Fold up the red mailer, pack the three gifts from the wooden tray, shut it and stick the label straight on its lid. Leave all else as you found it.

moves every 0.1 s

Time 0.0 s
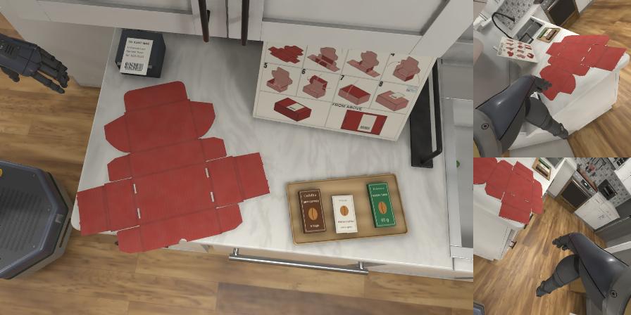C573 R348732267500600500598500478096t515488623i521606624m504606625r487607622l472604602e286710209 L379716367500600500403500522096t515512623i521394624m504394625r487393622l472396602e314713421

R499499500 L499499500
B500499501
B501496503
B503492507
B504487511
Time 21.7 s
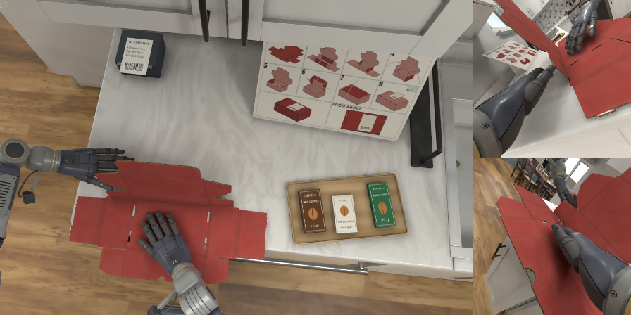C573 R451776274485596523447472580024t555604575i527638602m504646609r483639604l460622585e522766190 L404770323532595500405532499032t561399575i527357596m504347602r482355598l460377585e354724250

R503488498498498499500i500504496m500501498r500504496 L452498487t495498500
R514497501499491500500i500506494m501507493r499506494 L456498480500499501500t496498500
R525501505500484500500m501508493r499506494 L463499472500500502500
R531502507500482501500m500505495 L476501461500502502500t498499499e470511467
R533502507500481501500m500503497 L489503453500503501500e470514460
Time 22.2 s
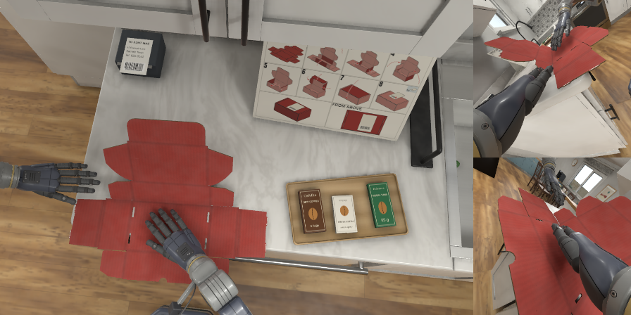C573 R459773276481596519432474568029t555604575i527643597m504652604r482644598l460622585e534759193 L382770310530595501405530499030t556396575i527357596m504347602r482355598l460377585e339727237

R532502507500481501500 L494503450500503501500e475516457
R531502507500481501500 L495502449499503501500e481516458
R530501507500481501500 L495502449499503501500e485514458
R530501507501481501500 L495503449499503500500e489514458
R530502507501481501500 L496504449499503500500e493514458
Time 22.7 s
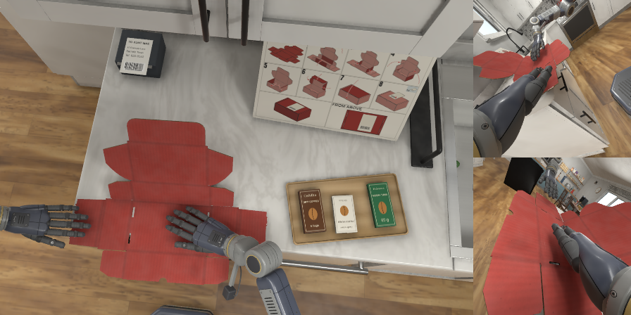C573 R477774280475596511412472539030t555604575i527643597m504654602r482644598l460622585e544749198 L378772283528596499404528504029t555396574i527357596m504347602r482355598l460377585e328736213

R529502507500481501500 L497506450500503501500e496513458
R529502507500481501500 L497511452500503501500e500513459
R528501506501482501500 L498517453499503501500e504514460
R517501503501489500500 L500522454499503501500e507514461
R505500501 L501523459499503501500e509512464
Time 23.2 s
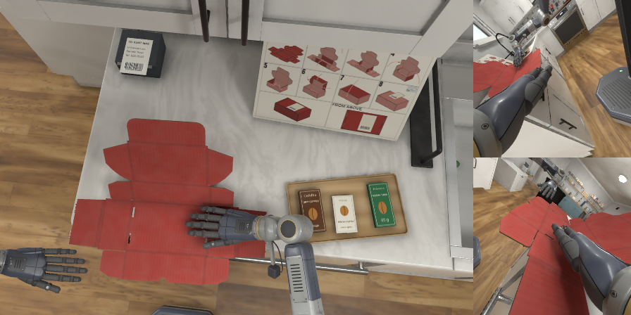C573 R490775283470595504405470510030t555604575i527643597m504654602r482644598l460622585e546742208 L376780257526596498404527509029t555396574i527357596m504347602r482355598l460377585e329744189

R500500499 L500514475
L500504491
hold
hold
R501508499500499500500 L519508491500498500500
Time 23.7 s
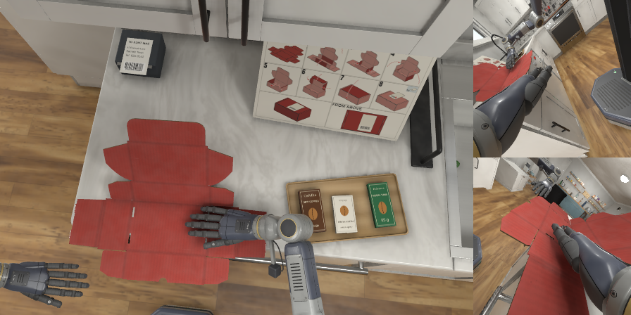C573 R491775283471596503405471510030t555604575i527643597m504654602r482644598l460622585e546742208 L376783250526597497404526510029t555396574i527357596m504347602r482355598l460377585e330746183

R502516499500498500500 L539515482500495500500
R502520498500498500500 L550510486501495500500e518517486
R503518499500498500500 L554502493501497500500e513512498
R502514499r501499501 L555499496500497500500e511511506
R501510499i501497504m501495506l500501500 L554498496500496500500e500502512
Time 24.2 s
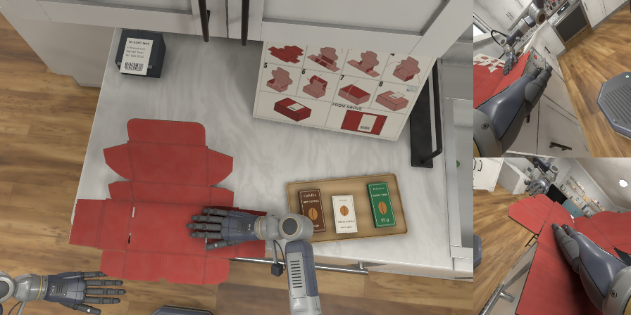C573 R491782283468595503406468507034t555604575i526647592m504658596r481649593l460623584e543744209 L402788245526597499403526503029t555396574i527357596m504347602r482355598l460377585e339754178

Rt501500500m501494507r501496505l499501500 L551493494500495500500e486490517
Rm501493508 L546486492500494499500e481484520
Ri501495506m501494507r501495506 L529480493501494499500e487487514
Rt502499500i501494507m501494508r501494507l500499501 L512476496501495499500
Rt501500500m501493509l501500500 L505474501501495500500l500499499
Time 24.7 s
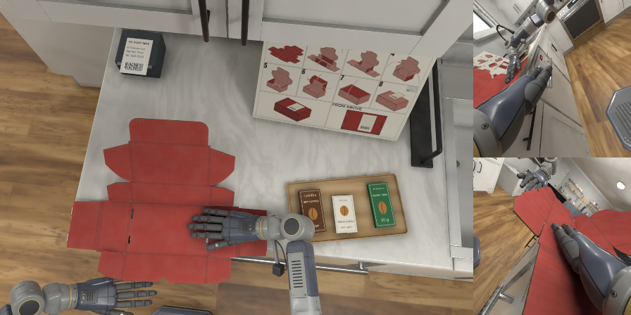C573 R491782283466594503406466507035t556604574i527648591m505659595r482649592l460624584e543744209 L422780242526597502404526493029t555396574i527357596m504347602r482355598l460378586e332748186

Rt499500500i500493508m500492510r501493508 L504473507501495500500
Ri500493508m500491511l500499501 L504474512501494500500
Rt501500500i500493509m500490512r500493508 L504478517500494501500
Rt499501500m501489512r501493508 L504483521500494502500l499499498
Ri501492509m501488513r501493508 L504488523500493503500
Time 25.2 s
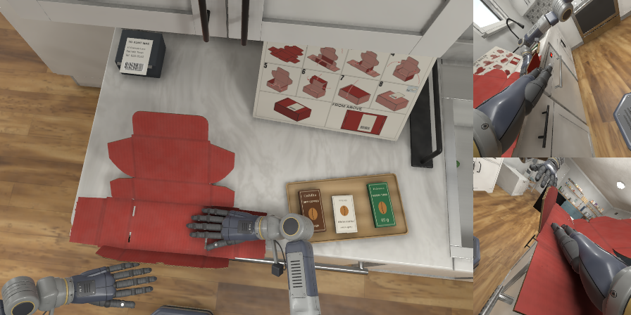C573 R491782284466594503406466507033t557604574i527646594m504657598r482647594l460623585e543744209 L424768249524597504405524482029t555396574i527357596m504347602r482355598l462378587e332748195

Rt501500500i501491510m501488513 L505492523499493503500l497498497
R502509498i501491510r501493508 L505496521497493502500
Ri501490511m502487513r502493509 L505501519496493501500l495497497
Rm502487514r502492509 L505503516495494500500l495498498
Rt498501500m502486514r502492509 L504505513495494500500l495499498
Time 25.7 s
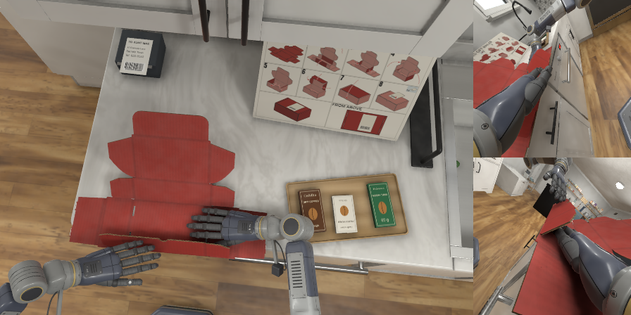C573 R491781284466594504406465507032t557603574i527645596m504655600r482646597l460623585e543744209 L426766259521598501407520470029t555396574i527357596m504347602r482355598l462376585e335747208

Rm502486514 L503506510496495501500l495500499
Ri501491509m502486514r502493507 L502504506l495502501
Rt501500500 L500502501l495502502
Rm502486514 L496498493502502500500l495499497
Ri500490509m502485514 L493496485505506500500
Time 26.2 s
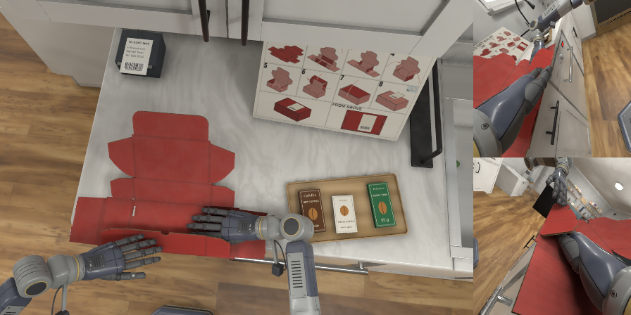C573 R490781284465594504407465507031t556604574i527644596m504654601r482645597l460623585e543744209 L427767260521598500407520468029t555396574i527357596m504347602r482355598l459378586e335747209

L493497479505508499500l497498496
Rt499500500m502485514r502493507 L490501476505508498500e493499471
Ri500490510m502485514 L474506478503509498500l499498496e490496460
L457508484501510497500l500498496e491494456
Ri500490510 L448506494500509497500l500498496e493492464
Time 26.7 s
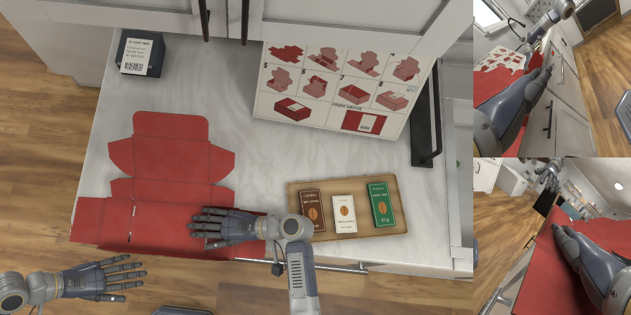C573 R490781284465594504407465507030t556604574i527643597m504654601r482644598l460623585e543744209 L415768250525597505404525485029t555396574i527357596m504347602r482355598l457377585e331747190

Ri500491509 L446503503499508499500l501498496e494492480
Ri500491509m502485514 L446502508499507500500l502499498e496494492
Rr502494506 L446502510499506500500e494493498
L449502515499505499500e491489507
Ri500491509 L456502523500504499500l500498498e490487518
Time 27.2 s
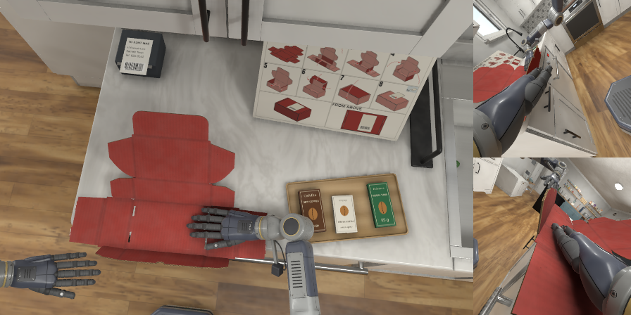C573 R490781284465594504407465507030t556604574i527643597m504654601r482644598l460623585e543744209 L386769256528596501404528496029t555396574i527357596m504347602r482355598l460378587e328742186

Rm502485515 L474502536500500499500e493490530
L494503548500496499500e498493540
Ri500492509 L505503554500494500500l500499498e502494543
Rm502486514 L508503554500493500500e505493543
Rm502486513 L508503553500492501500e506492541
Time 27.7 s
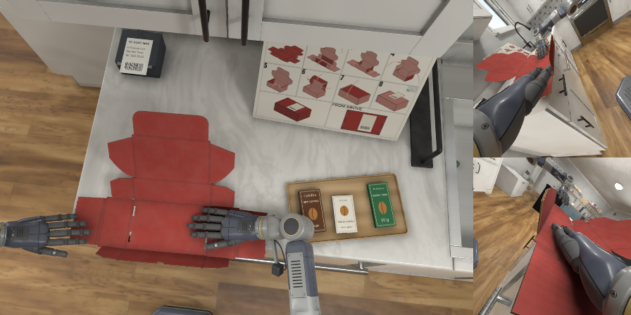C573 R490781284465594504407465507030t556604574i527644597m504654602r483644598l460623585e543744208 L381771281530595502405530490029t555396574i527357596m504347602r482355598l460377586e327738207

Ri500491509 L507503554500491503500l500499499e508489540
Ri500490510r502494507 L507503554500489505500e510487540
Rm502485514 L506502551500489507500e510484536
Ri500491509m502484514r502495506 L504501531500493505500l500499498
L501500510
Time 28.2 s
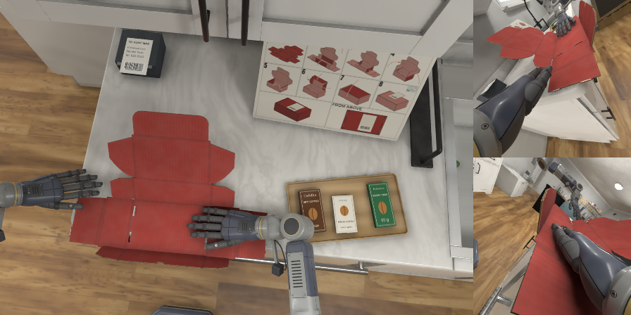C573 R490781284465593504407465507030t556604574i527643597m504654602r483645598l460623585e543744208 L384772307522597505406523474029t555396574i527357596m504347602r482355598l460376585e332731226

Ri499491508r501495505 L500500500
Rr501496505 Ll500499499
Ri499492507 Ll499498498
hold
Rr502492508 Ll499498498
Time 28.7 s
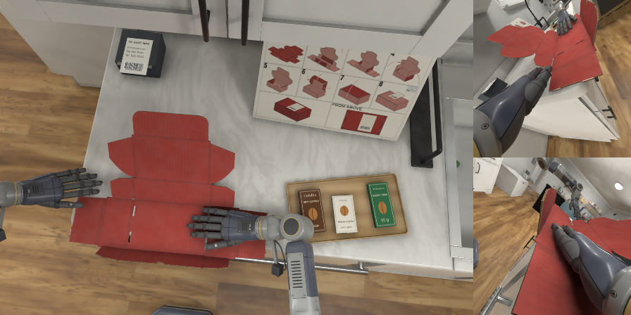C573 R490781284465594504407465507030t556604574i527643597m504654601r482645598l460623585e543744208 L383772307522597506406523474029t555396574i527357596m504347602r482355598l460377585e332731226

Ri500491509r501495505 L502500499
Ri500492508r502492508
Rm503484515r501495505 Ll500501500
Ri500491509r501497503 Ll500501501
hold
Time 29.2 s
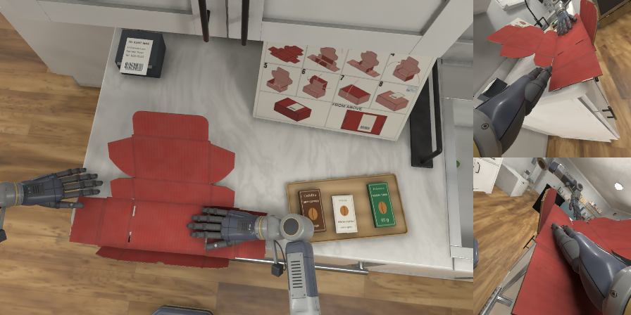C573 R490781284465594504407465507030t556604574i527643597m504654601r482645598l460623585e543744208 L383772307522597506406523474029t555396574i527357596m504347602r482355598l460377584e332731226

R503501498r501496504 L503500505
R503482498i499491509 L507501513
R503476498 L512503517500499500500
R502483498i500502499r500502498 L517505515500497500500
R489492499i500507494m499504497r499503496e501493506 L520505509
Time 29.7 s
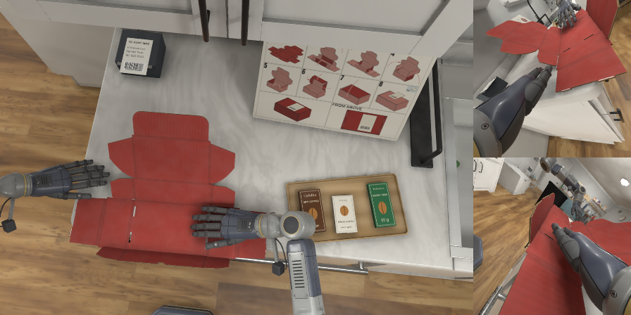C573 R491774283470595502405470507018t556604574i526635605m507638616r483641601l460623585e545741209 L388774314522597506407523472029t555396574i527357596m504347602r482355598l460377585e336731232

R468497501500501499500i501508492m498512489r499503496e495498510 L522503503
R458503501m498514487r499502498e489504511 L518502500
R463511501m498509491e487507509 L508501499
R476519501m499505495e488509505 L502500499501501500500
R490527500e491510500
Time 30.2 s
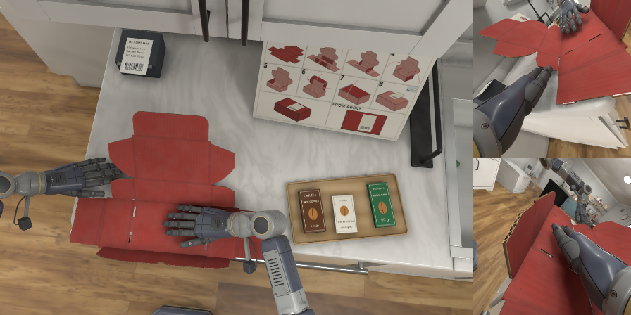C573 R474778285471596502405471508030t556604574i527643597m504653603r482645597l460623585e541743213 L395775315522597507407523472029t555396574i527357596m504347602r482355598l460377585e338732233

R499523499 L500499491500503500500
R501514498 L500498478500509500500
Rm500496505 L502494471500510500500i500499500e491500490
R501508498499500496500t499500500i500496505 L506487472e488498486
R501508498m500495507r501495506l501499501 L512487473500499499500i501500501
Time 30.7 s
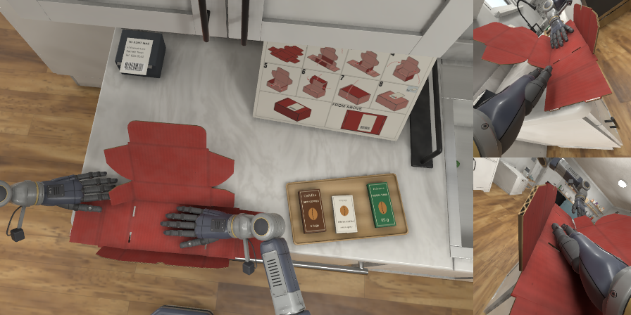C573 R474782285467594504406467508034t555604574i527647592m504658596r482649593l460624584e539746212 L396772304522597505404523482030t555396574i526356597m504347602r482355598l460377585e334732228

Rt501500500i500495506m500494507 L518494473501496496500
Rt502499500i500494507m500491510r501494507l501498502 L522499474501493494500i503499499
Ri500494508m500490511r501493508 L525500477501491494500i503499499
Rt499500501i500494508m500492510r501493508 L529500483501490496500i503498498e500512483
Ri500493508m500490511r501493508l500499502 L533500488501489499500i500499498e500505492
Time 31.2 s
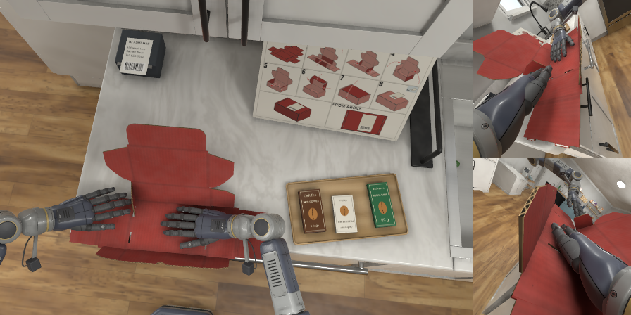C573 R473782285466594504406466508034t557603574i527646594m504657597r482647594l460623585e539746212 L409771292529595510410531468029t555396574i528356597m503347603r482355598l460377585e332741215

Rt499501500i500494507m500491510r501493508l500499502 L526499493500491500500e501502498
Ri500494507m500490511r501492509 L513499497e501501501
Ri500493508r501492509l500499500 L494498498500501500500i499499498m501499499e498500497
Rm501490511l500499500 L474496497500503500500i500499498e494498489
Ri500491509m501489512r501491509 L463496493500504500500i500498497m501500500e492498483
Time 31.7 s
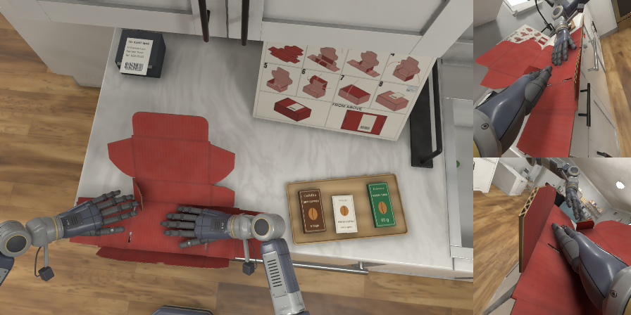C573 R473782285466594504407465508032t556604574i527645595m504656599r482646596l460622586e539746212 L410769290529595512413531463029t555396574i526358599m505346601r482355598l460377585e331741212

Rm501488512r501491509l500499501 L463498488500505500500i500498497e492499481
Rm500488513r501491509l500501500 L467501482500506500500m500501501e493501478
Ri500491509l500501499 L469505477500506500500e495502475
Rm501488512r502492509 L471507474500506500500
Rm501487513 L473507472499506501500m499500500
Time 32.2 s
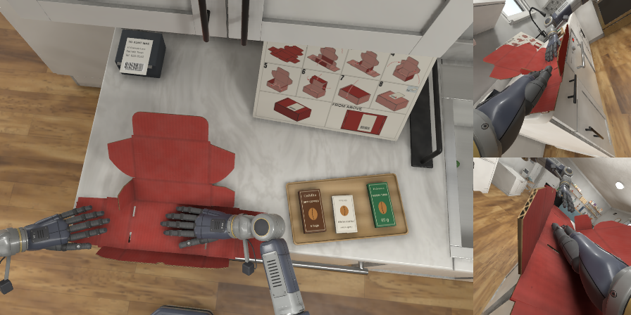C573 R473781285465594504407465508030t556604574i527644596m504655600r482645597l460622586e539746212 L392771279530595510409532472028t555396574i526359600m505347602r482355598l460377585e328742198

L477507469499508501500
Ri500491509 L484508466499510500500e499500477
L493508464500509500500e500500476
L504508463500506501500
Ri500491509m500487513 L516507468
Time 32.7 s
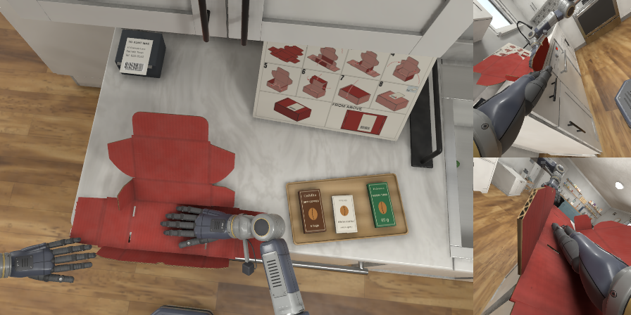C573 R473781285465594504407465508030t556604574i527643596m504654601r482645598l460623585e539746212 L385775261531595506406531486028t555396574i526359600m504347602r482355598l460377585e329744184

Ri500491510 L526505477499499500500
Rm500486513 L526502494499497500500
Ri500491509 L518498517499497500500
L509496532
Ri500492508 L505493536500503500500e492492543
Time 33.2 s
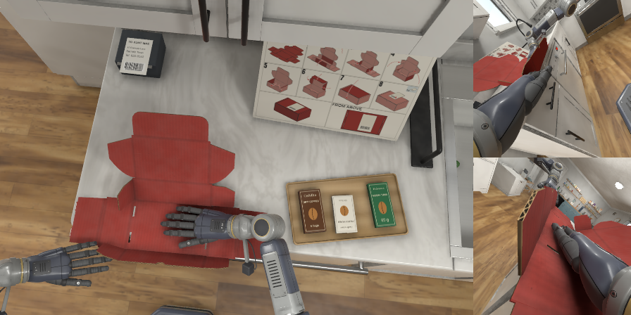C573 R473781285465594504407465508030t556604574i527643597m504654601r482644598l460623585e539746212 L395776262530595505406531483028t555396574i526359600m504347602r483355598l460377585e331747187

Ri500492508r502493507 L508492535500506500500e493488547
Rm501486513 L513493533500508500500e498489548
L519496530501509500500r498499499e504491547
L523497529501510500500r500500499e508491546
L528497522500510500500e511491542
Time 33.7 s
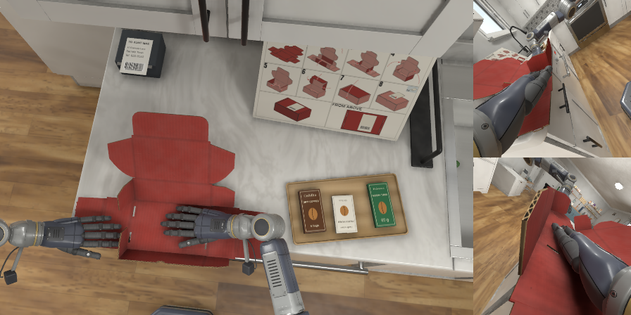C573 R473781285465593504407465508030t556604574i527643597m505654601r482644598l460623585e539747212 L402773279531595500405531498028t555396574i526359600m505348603r482355598l460377585e331741213

L533497511500510500500e513494534
Rm500486514r501493506 L528498502501507500500m499498498e510497522
L514499499501503500500i501498497m500499499e505499509
L491498499500500501500e497497498
Rr501492507 L466496501500497503500i501497496e489493489
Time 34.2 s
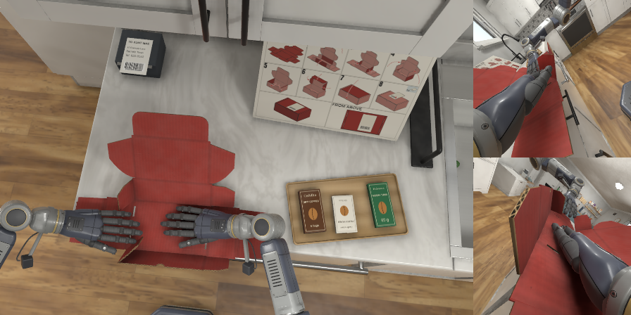C573 R473781285465594504407465508030t556604574i527643597m504654601r482644598l460623585e539746212 L411772282531595497405531508028t555396574i526359600m504346601r482355597l460377585e335738223

R504501498r501492508 L451492503501496505500i501497495e484489486
R504482498 L449487505501496506500e484484490
R503476499i500494506 L463475507500498508500i500497496e487476502
R502482499i500502498m500490508r500501499 L485459510500500511500e491465518
R513492497i500507494m500504496r499506495 L504449511500502513500e497457530
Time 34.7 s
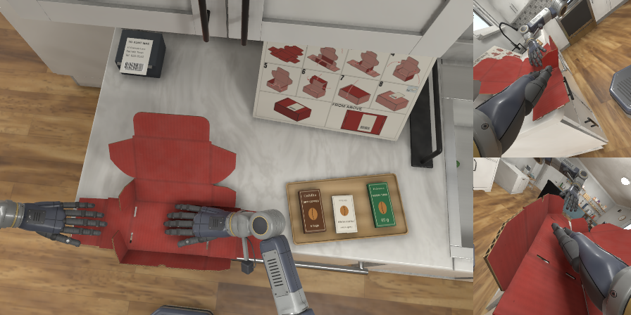C573 R474774285470595503405470508019t556604574i527636604m505640615r483637605l460623585e541742214 L390761287518598499402518504029t555396574i526359600m504346601r482356597l460377585e327727221

R534497495i500507493m500510491r499506494 L515448511501503514500e503454534
R548499494m500511490r499505495 L528459508501502515500e511458536
R551500494m500509491r500503497 L544476503501501515500e520465538
R551500494 L554490499501501515500e528472539
R551500494 L557497498501500515500e536474540
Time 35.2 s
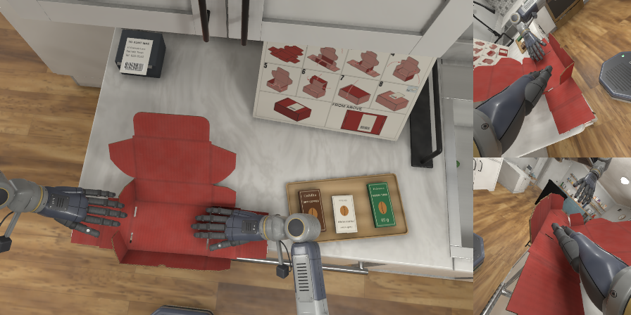C573 R497773282471596503405470508029t556604574i527643597m505652603r482645598l460623585e548740207 L407743290490599501401490507029t555396574i526359600m504346601r482355597l460377585e335706241

R550500494 L556502497501500514500e541475538
R550500494 L551507497501500513500
R546500499500503499500 L539516497501500510500
R539498509500507498500e505486505 L524525498
R525498518499511497500e503486509 L511531498501500501500
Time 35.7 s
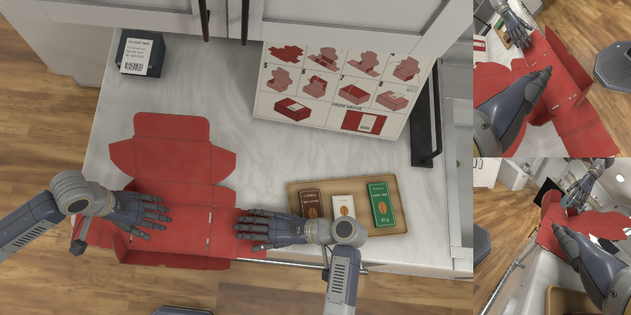C573 R524773282471596504405471513029t556604574i527643597m505653602r483645598l460623585e552735205 L430749289469595502405469507029t555396574i526359600m504346601r482355597l460377585e354699256

R509497526499515496500 L504533498
R500497530499517496500 L503534498
R499497531499517496500 L504533499
R499498524500513497500 L503525499e503512500
R499499511501507499500 L500513498m500502502e503504501
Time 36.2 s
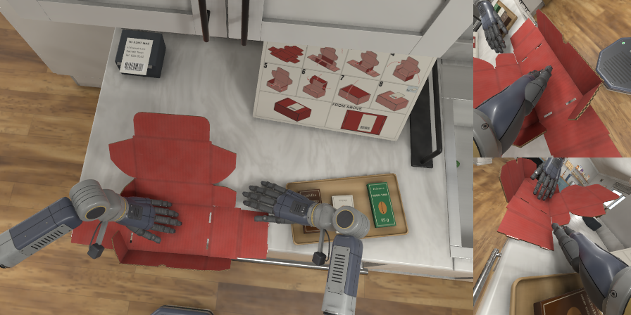C573 R526772297479597509411477540029t556604574i527643597m505653602r483645598l460623585e551732210 L433765289471596503404471506030t555396574i526359600m505343598r482355597l460377585e355708256

Li500498497m499503504
R501501500500500500500 Li501498497m500503504
Lm500505507
Li501497496m500504505
Lm499505507
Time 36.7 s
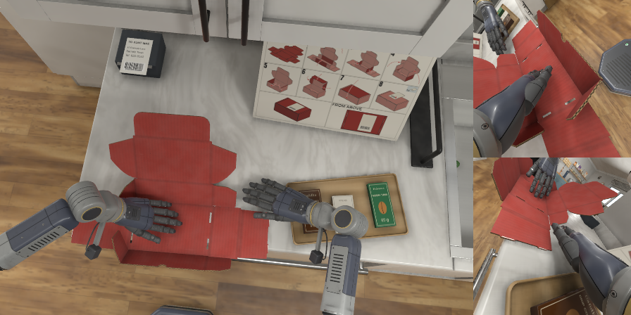C573 R526772298480597510412477541029t556604574i527643597m505653602r483645598l460623585e551732210 L433765289474597503404474506030t555396574i526358599m505343598r482355597l460377585e354709255

Li501497495m499506507
R501500498 Li501497495m499507508
Li501497495m499508509
R501500499 Li500498497
Lm499508509
Lm500509510
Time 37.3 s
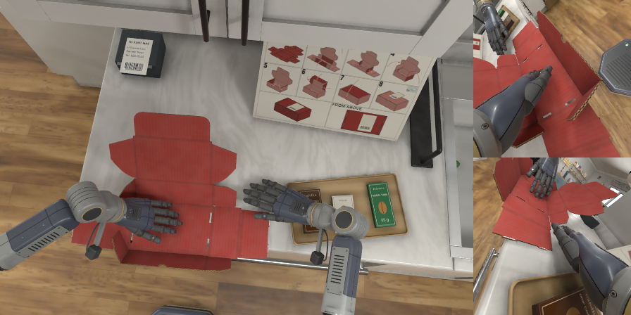C573 R526772297480597510412477541029t556604574i527643597m505653602r483645598l460623585e551732210 L433765289475597503403475506030t555396574i527358599m504344599r482355597l460377585e354709255

R500500501 Li500498497
R497504508500502500500 Lm500510511
R493507515500504500500
R483507514 L499507499m500510511
R475505507500499500500e494502507 Lm500510511
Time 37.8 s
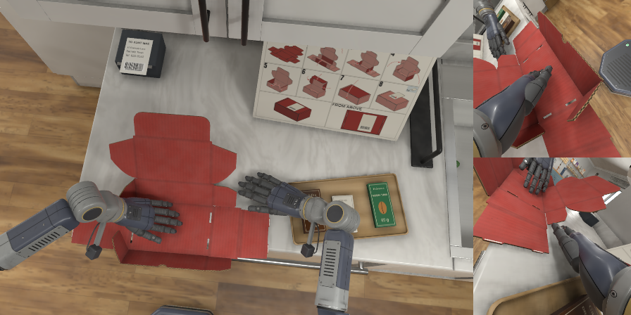C573 R521775303480597510413477544029t556604574i527643597m505653602r483645598l460623585e549733213 L433765289475597503403475506029t555396574i527359600m505345600r482355597l460377585e354709255

R480501491500493500500e500501499 Lm499511511
R491497476500489500500 Lm499511511
R492491471500492500500 Lm499511512
R486486473501498501500i501500499 Lm499511512
R481490475501503503500
